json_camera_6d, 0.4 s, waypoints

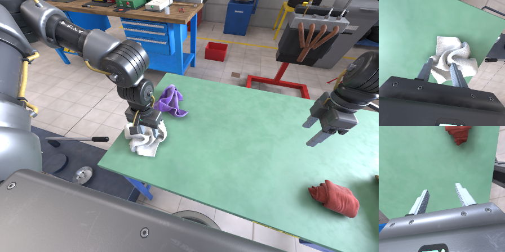R 381 23 457, -1 63 78, -32 73 -60, 65. L -156 25 563, -5 60 80, -96 -25 12, 43. Base. Head 15 52. Camera 1368, 0 -62 -79
{"right": {"position": [0.381, 0.023, 0.457], "rotation": [0.949, 0.249, -0.196, -0.316, 0.734, -0.601], "gripper": 0.065}, "left": {"position": [-0.156, 0.025, 0.563], "rotation": [-0.271, 0.760, -0.591, -0.961, -0.247, 0.123], "gripper": 0.043}, "base": [0.000, 0.000, 0.000], "head": [0.263, 0.907]}

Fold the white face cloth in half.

{"right": {"position": [0.335, -0.019, 0.468], "rotation": [0.948, 0.251, -0.194, -0.317, 0.746, -0.586], "gripper": 0.060}, "left": {"position": [-0.151, 0.074, 0.570], "rotation": [-0.276, 0.757, -0.592, -0.959, -0.258, 0.117], "gripper": 0.043}, "base": [0.000, 0.000, 0.000], "head": [0.262, 0.907]}
